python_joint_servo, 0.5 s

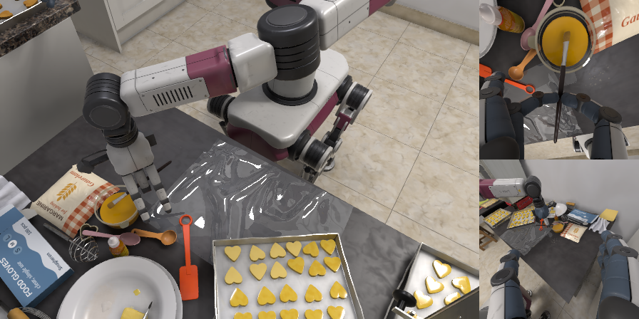R joints 142 107 68 132 -68 -45 75, 508 -318 321, 64 62 -45, 64 -75 -12, 126, tips 0 -75 145, 23 74 147, 0 74 147, -23 74 147. L joints 105 -4 76 42 96 82 -72, 706 7 86, 0 7 -100, -46 -88 -6, 2, tips 0 12 129, 23 -87 140, 0 -8 131, -23 -87 140. Torso joints 124. Camera 936 420 755, -48 -34 -81, -58 82 0
right.servo_j([2.474, 1.859, 1.188, 2.308, -1.189, -0.779, 1.311])
right.gripper.move(0.126)
right.move_thumb(0.000, -0.075, 0.145)
right.move_index(0.023, 0.074, 0.147)
right.move_middle(0.000, 0.074, 0.147)
right.move_ring(-0.023, 0.074, 0.147)
left.servo_j([1.831, -0.064, 1.320, 0.733, 1.684, 1.432, -1.258])
left.gripper.move(0.002)
left.move_thumb(0.000, 0.012, 0.129)
left.move_index(0.023, -0.087, 0.140)
left.move_middle(0.000, -0.008, 0.131)
left.move_ring(-0.023, -0.087, 0.140)
torso.move(0.124)

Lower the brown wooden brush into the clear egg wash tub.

right.servo_j([2.474, 1.860, 1.186, 2.307, -1.186, -0.778, 1.308])
left.servo_j([1.758, -0.194, 1.311, 0.455, 1.678, 1.419, -1.397])
left.gripper.move(0.000)
left.move_thumb(0.000, 0.009, 0.128)
left.move_index(0.023, -0.082, 0.143)
left.move_middle(0.000, -0.004, 0.129)
left.move_ring(-0.023, -0.083, 0.143)
